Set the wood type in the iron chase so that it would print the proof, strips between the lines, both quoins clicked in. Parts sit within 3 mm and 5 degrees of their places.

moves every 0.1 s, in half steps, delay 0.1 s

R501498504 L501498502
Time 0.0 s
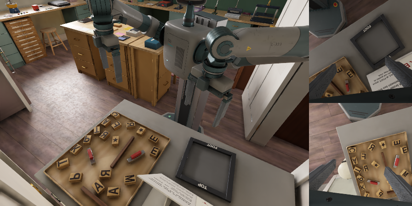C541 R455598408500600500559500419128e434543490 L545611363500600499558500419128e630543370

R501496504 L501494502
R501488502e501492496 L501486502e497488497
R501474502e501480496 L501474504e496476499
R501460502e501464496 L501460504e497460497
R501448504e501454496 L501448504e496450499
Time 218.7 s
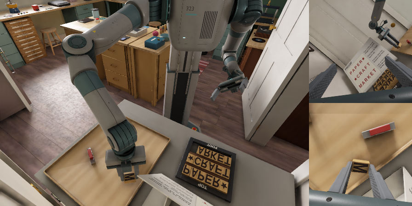C541 R479665328500600500599500516044e435565392 L586620404446485417433568531128e639627544

R588444567500562500500e497468495
R609456579500580500500
R620470580500590500500
R624482579502598501500e534528482
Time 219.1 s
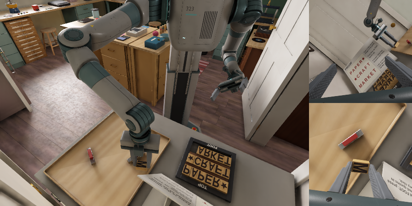C541 R493656338500600499598500481044e434560392 L586620405446485417433568531128e639627544

R624492570502604499500e540568488
R623496566501608498500e552576485
R621500559500612500500
R622504555498616499500
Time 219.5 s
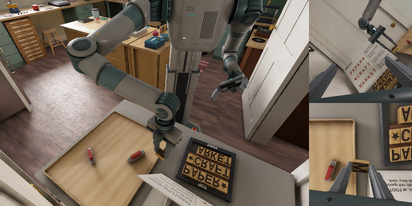C541 R513655349500600501571501430044e440567390 L586620404446485417433568531128e639627544

R622512553500618500500
R623518551500618500500
R621522551500614500500
R617524552498608499500
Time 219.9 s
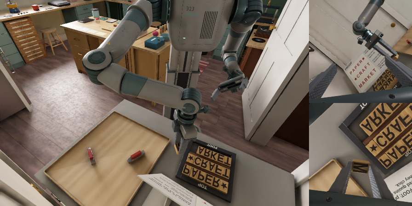C541 R533657358499600501513501401044e452576386 L586620405446485417433568531128e639627544

R598520545498592499500
R577516537499570498500
R547510525499544498500
hold
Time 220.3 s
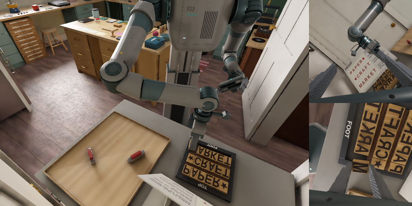C541 R548661365500600500464500407044e465584384 L586620405446485417433568531128e639627544

hold
R501498504500502500500
hold
R499498502
R500504500500502500500
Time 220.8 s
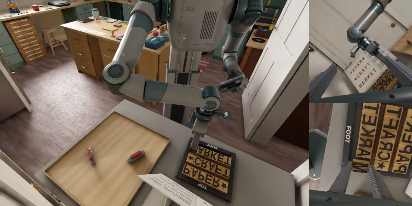C541 R550661366500600500459500409044e468586384 L586620405446485417433568531128e639627544

R500518500
R500528500499502502500
R502524499499502502500
R505512497
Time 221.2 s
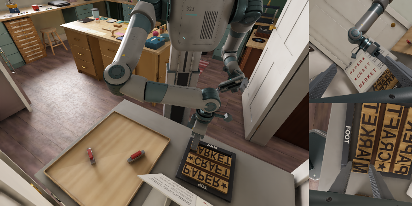C541 R550664366500600500458500409044e468588384 L586620405446485417433568531128e639627544

R504504499
R504504501
R501510502
R499514502
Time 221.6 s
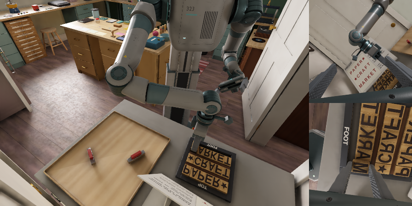C541 R551666365499600500457500410044e470588384 L586620405446485417433568531128e639627544

R499518502
R498516501
R494512498
R491508495
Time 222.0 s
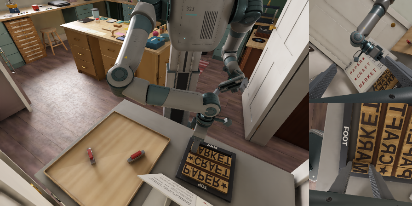C541 R551668365499600500457500410044e470590385 L586620405446485417433568531128e639627544

hold
hold
hold
hold
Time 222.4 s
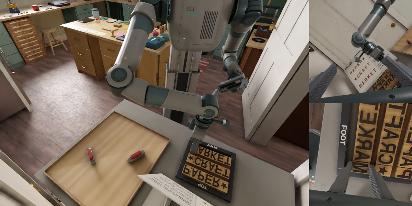C541 R550670364499600500457500410044e469590385 L586620405446485417433568531128e639627544

hold
hold
R496498501
hold
R495498503
R495498503
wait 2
R495498503499500502510
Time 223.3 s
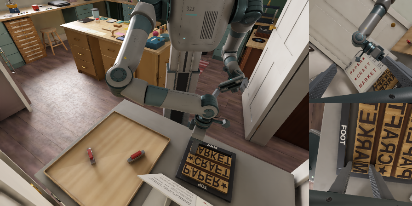C541 R550670364500600500457500410044e469590385 L586620404446485417433567531128e639627544

R495498503499500502505
hold
R500498500500500500500
hold
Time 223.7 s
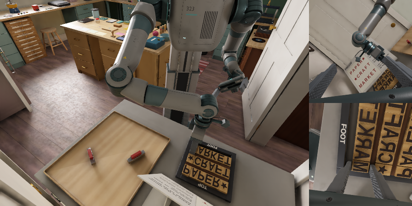C541 R550670364499600500457499410049e469590385 L586620405446485417433568531128e639627544

hold
R499496502
R499490502
R499482502
R499474502
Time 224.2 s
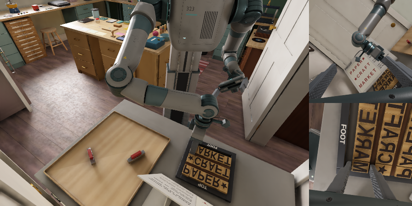C541 R550669364499600500457500410049e469590385 L586620405446485417433568531128e639627544

R491466502
R473454501500502500500
R443448497500506500500
R404448495500512500500
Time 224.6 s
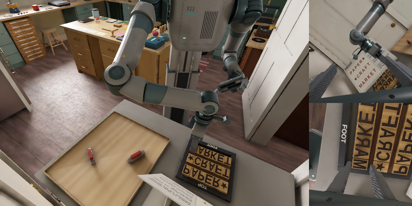C541 R549664364499600500457500410049e467588385 L586620404446485417433568531128e639627544

R372456493500516500500
R347470492502518501500
R335482489502518501500
R331492490502518501500e370466567
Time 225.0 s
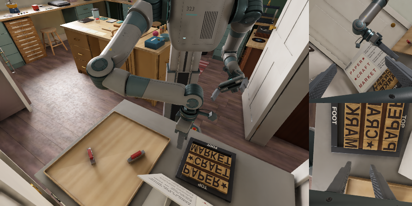C541 R531657363500600500450499413049e450582389 L586620405446485417433568531128e639627544

R331496490500520500500
R331498490500520500500
R331496490500520500500
R329498489499520502500
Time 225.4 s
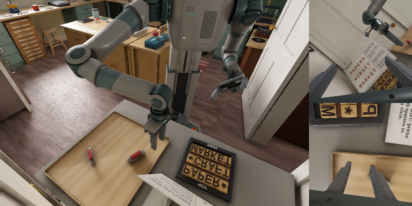C541 R503656360500600500441500419049e429577401 L586620405446485417433568531128e639627544

R329498489499520502500
R329502489499520502500
R331508490500518500500
R331518488500518500500e442474571
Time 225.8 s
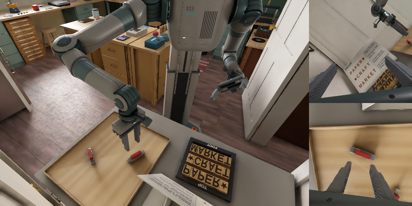C541 R475656358500600500432500426049e414572414 L586620405446485417433568531128e639627544

R333524489499518502500
R337528490499520502500
R353526492499518502500
R384522494499514502500
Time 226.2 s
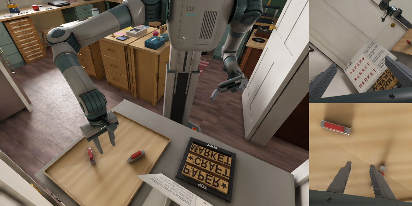C541 R447660356500600501425500434049e405569425 L586620405446485417433568531128e639627544

R419514495498508501500
R457506499
hold
R496498501499502502500
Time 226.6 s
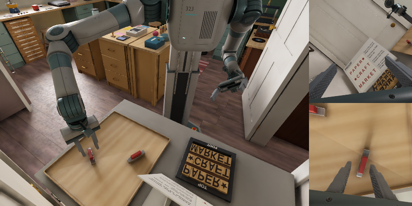C541 R431663354500600500421500439049e403569429 L586620405446485417433568531128e639627544

hold
hold
R501504496500514500481
R502510492500526500500
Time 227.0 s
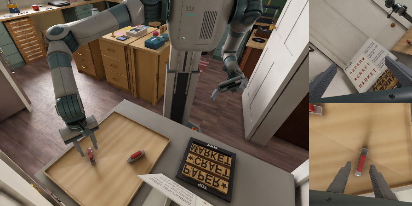C541 R430664354499600500421500439049e403569429 L586620405446485417433568531128e639627544

R502516492499524498500
R503520497498516499500
R502516501
hold
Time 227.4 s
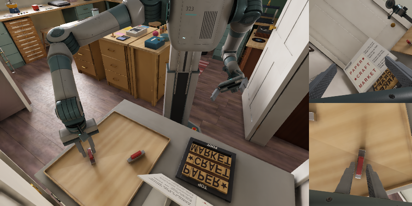C541 R430666353500600500414500449030e404570429 L586620404446485417433568531128e639627544

R501500502500500500500
hold
hold
R502498501
R502498501500500500470
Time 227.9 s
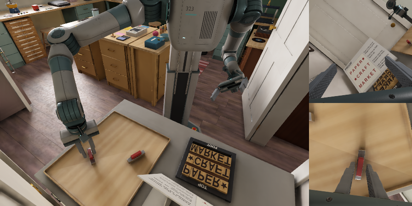C541 R430667353500600500414500450030e404571428 L586620405446485417433568531128e639627544

hold
hold
hold
R501488502
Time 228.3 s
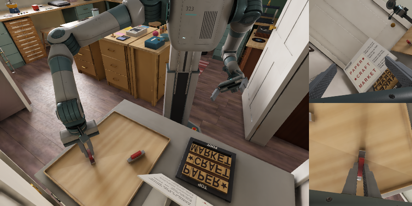C541 R430668353500600500414500450013e404571428 L586620405446485417433568531128e639627544

R501470502
R514452502500498500500
R534436503500496500500
R567434504500492500500
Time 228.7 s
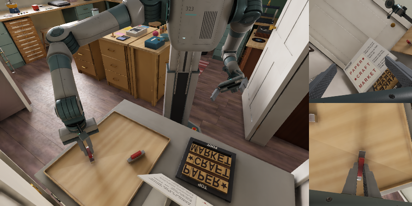C541 R431663353500600500414500449013e403569429 L586620404446485417433568531128e639627544

R606440506500488500500e512484472
R641454507500484500500
R661470508500482500500
R672482509502480501500
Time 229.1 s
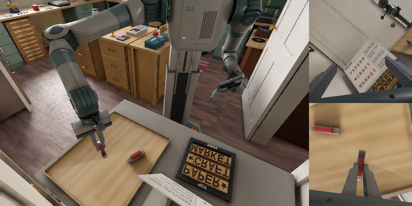C541 R448654354500600499417500444013e405567425 L586620405446485417433568531128e639627544

R675492510500480500500
R675496510500480500500
R675496510500480500500e581524414
R677496510501480498500
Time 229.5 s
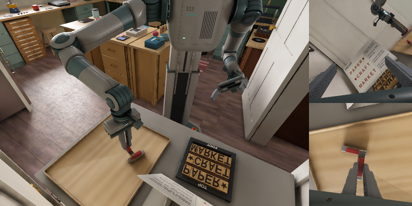C541 R476653355499600500424499435013e414571414 L586620404446485417433568531128e639627544

R678496508501480498500
R675498510501480498500
R675498510500480500500
R675496510500480500500
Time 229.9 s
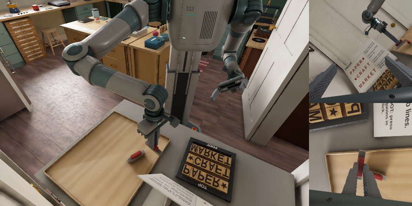C541 R505653356500600500432500426013e430575399 L586620404446485417433568531128e639627544

R675496510498480499500
R675498510498480499500
R675502510499480498500
R675508510501480498500
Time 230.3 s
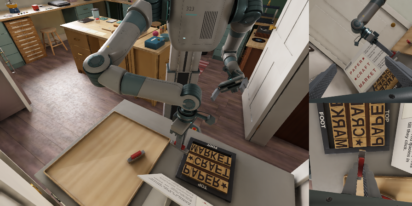C541 R534653357500600500441500419013e451580387 L586620404446485417433568531128e639627544

R675516510501480498500
R674522509498480499500
R667524509498480499500
R647520508498482499500
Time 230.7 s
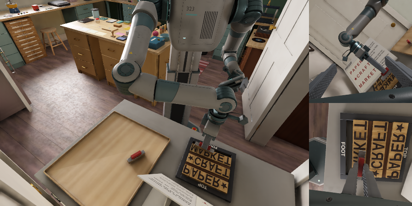C541 R562657359500600501451500413013e477583380 L586620404446485417433568531128e639627544

R614516508498486499500
R573510505
R536504503499496498500
hold
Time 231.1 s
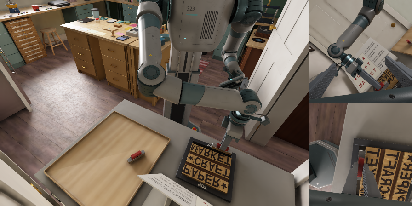C541 R581660360499600500457500410013e498584379 L586620405446485417433567531128e639627544

hold
hold
hold
R499512502
R498524499
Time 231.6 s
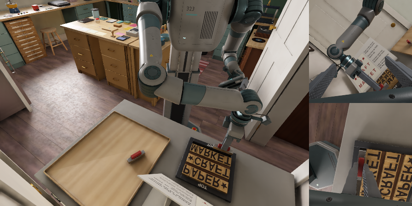C541 R582660360500600500458500409013e499585380 L586620404446485417433567531128e639627544

R497524497499500502500
R495514495
R493504494
R495500497
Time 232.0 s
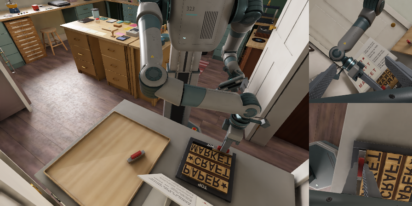C541 R582663359500600500458500409013e500586380 L586620404446485417433567531128e639627544

R495504497
R498510499
R499514504
R500514506
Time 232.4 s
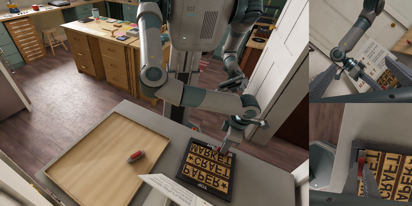C541 R581664358499600500458500409013e500587380 L586620405446485417433568531128e639627544

R500510506
R500506506
R499502504
hold
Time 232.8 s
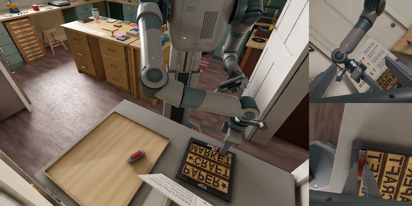C541 R581667359499600500458500409013e501588381 L586620405446485417433567531128e639627544

hold
R498506501
R498516501
R499520504
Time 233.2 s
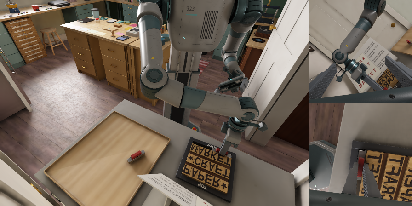C541 R581667359499600500458500409013e501588381 L586620405446485417433567531128e639627544

R498520501
R498520501
hold
hold
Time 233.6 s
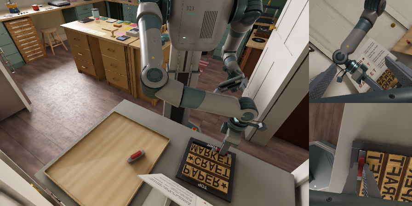C541 R581668359499600500458499409013e501588381 L586620405446485417433568531128e639627544

hold
R498512501
R498506501
R498502501
R498498501
R498496501
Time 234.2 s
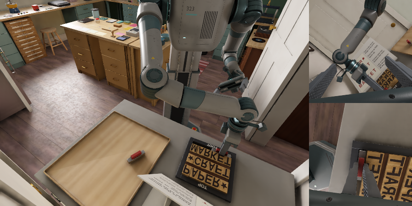C541 R581668359499600500458500409013e501589381 L586620404446485417433567531128e639628544

R498494501
R499492502
hold
hold
R498496501
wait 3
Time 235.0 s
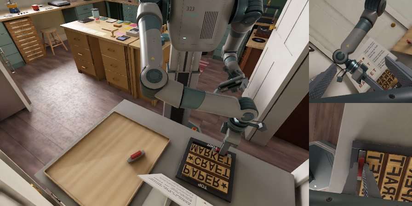C541 R581668359500600500458500409013e500588381 L586620405446485417433568531128e639627544

R498498501500500500510
R498498501500500500505
hold
hold
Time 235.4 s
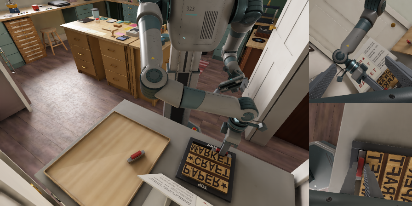C541 R581668359500600500458500409018e500588381 L586620405446485417433567531128e639627544

R499492504
R499476504
R499460502
R499446502
R499448502
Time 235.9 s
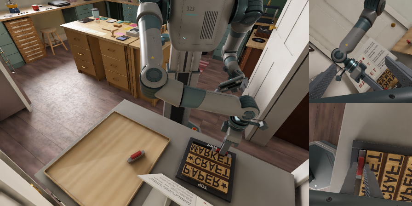C541 R581665359499600500458500409018e500587381 L586620404446485417433567531128e639627544

R498462501
hold
R499492504
hold
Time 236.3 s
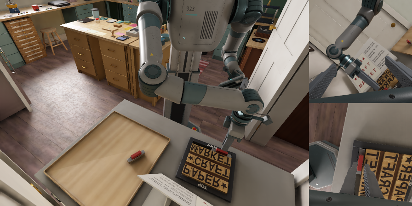C541 R581658359500600500458499409018e500584379 L586620405446485417433567531128e639627544

hold
hold
R479484501500494500512
R455470498500486500500
R416462496500476500500
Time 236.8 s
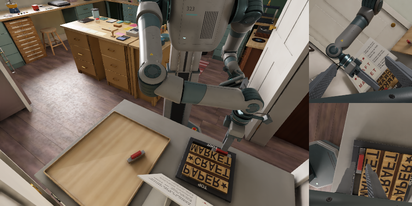C541 R580657359499600500459500409030e499583379 L586620405446485417433567531128e639627544

R385466496501466498500
R358476495500458500500
R346486494500454500500
R342492495500452500500
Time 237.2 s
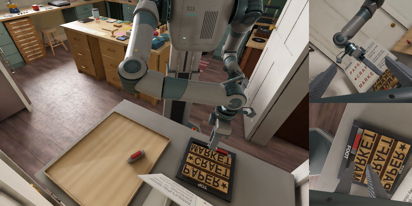C541 R562652358500600499477499403030e483579378 L586620405446485417433568531128e639627544

R340494495502452501500
R340496495502452501500
R338498494501452502500
R340506495501452502500
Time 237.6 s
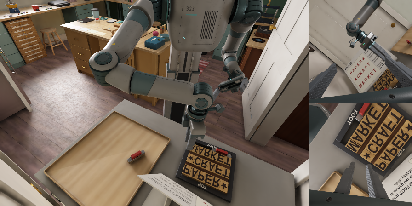C541 R536652356500600499505499400030e459575383 L586620405446485417433568531128e639627544

R340514495501452502500
R340526495502452501500
R340536495500452500500
R344544496500452500500
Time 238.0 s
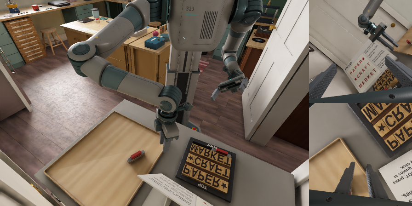C541 R510655355500600500531500405030e438572392 L586620405446485417433568531128e639627544

R352546496499456502500
R381540495499464502500
R412530497499474502500
R449516499500484500500
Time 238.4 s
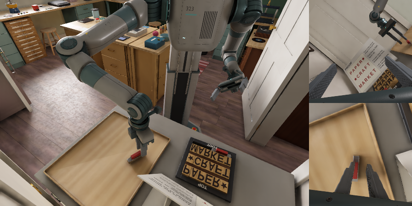C541 R487662354500600500553500415030e424571403 L586620405446485417433568531128e639627544

hold
hold
hold
hold
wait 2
